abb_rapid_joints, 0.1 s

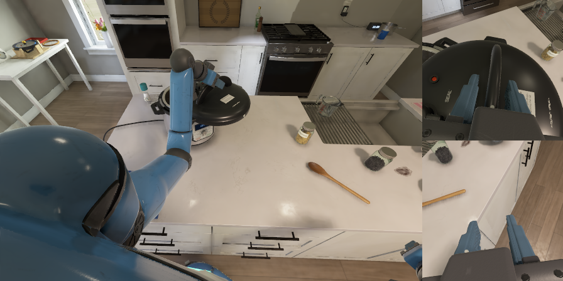R joints 26 -2 137 0 -85 0, 482 -404 1144, 69 -32 -65, -42 -91 0, 40. L joints 24 44 106 25 -104 -16, 678 376 1328, 75 -13 -65, -17 -99 0, 40. Torso joints 791. Base. Head 32 48. Camera 100 43 1715, 56 35 -75, 53 -85 0
T_ROB_R: MoveAbsJ [25.6,-2.5,137.3,0.5,-85.1,-0.2], vmax, fine, tool0;
T_ROB_R: g_MoveTo 40.4;
T_ROB_L: MoveAbsJ [23.6,43.6,106.4,25.5,-104.0,-16.3], vmax, fine, tool0;
T_ROB_L: g_MoveTo 40.2;
Set_torso [790.9];
Set_base [0.0,0.0,0.0];
Set_head [32.0,48.1];

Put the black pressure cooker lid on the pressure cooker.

T_ROB_R: MoveAbsJ [25.9,-2.6,137.5,0.8,-85.1,-0.4], vmax, fine, tool0;
T_ROB_L: MoveAbsJ [27.2,45.9,101.4,23.7,-100.7,-16.8], vmax, fine, tool0;
T_ROB_L: g_MoveTo 30.3;
Set_base [0.0,0.1,0.0];
